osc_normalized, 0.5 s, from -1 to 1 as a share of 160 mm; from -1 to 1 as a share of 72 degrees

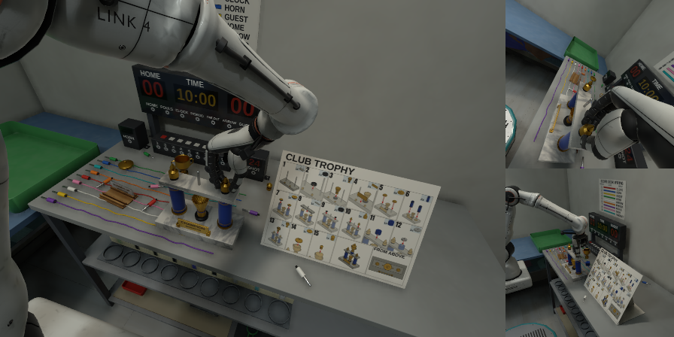R 538 -80 202, 0 0 -100, 34 94 0, 18, tips 20 47 176, 35 86 179, 9 86 178, -14 57 90, -30 56 81. Base. Camera 92 -240 634, 77 16 -62, 26 -96 8

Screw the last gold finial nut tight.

[-0.011, 0.006, 0.003, -0.001, 0.000, -0.513, 0.97, 0.006, 0.004, -0.004, 0.000, 0.000, 0.000, 0.000, -0.008, -0.001, 0.001, 0.005, -0.038, -0.001, 0.012, -0.030, 0.000, 0.000, 0.000]
